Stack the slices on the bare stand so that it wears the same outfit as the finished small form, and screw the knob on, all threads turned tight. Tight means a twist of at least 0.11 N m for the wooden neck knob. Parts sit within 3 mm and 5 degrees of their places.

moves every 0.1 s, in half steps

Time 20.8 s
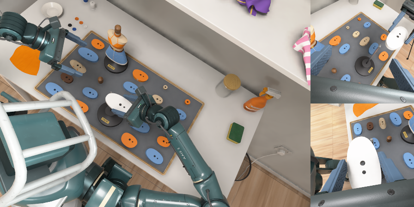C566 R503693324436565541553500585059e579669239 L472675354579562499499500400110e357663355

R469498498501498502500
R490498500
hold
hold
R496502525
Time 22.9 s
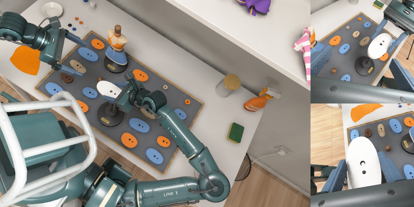C566 R496698338435564540552500585059e577665255 L472675354579562499499500400110e357663355

R500510500
hold
R500502500
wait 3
R500502500
R502504499
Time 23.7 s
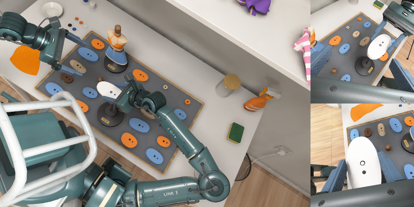C566 R496699338435564540552500585059e577666255 L472675354579562499499500400110e357663355

R502506499
R500506500
R500506500
R500506500
hold
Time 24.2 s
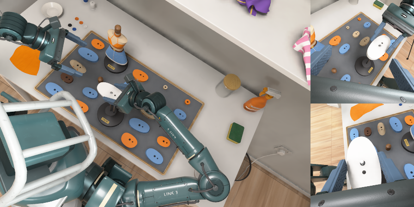C566 R496701338435564540552500585059e577666255 L472675354579562499499500400110e357663355

hold
hold
R500512500
R500526500e500500500
R500540500
R500548500
